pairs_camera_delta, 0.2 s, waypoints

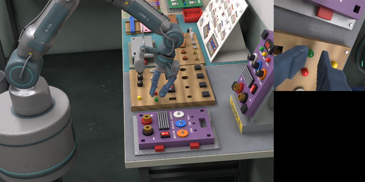R 66 7 1758, -25 83 50, -97 -19 -16, 21. Base. Camera 1827, -7 -84 -54

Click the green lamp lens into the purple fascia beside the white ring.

position x=-1 y=+6 z=+8 rotation rx=+0.4 ry=-0.3 rz=+0.2 | base forward=+0 left=+0 turn_left=+0.0
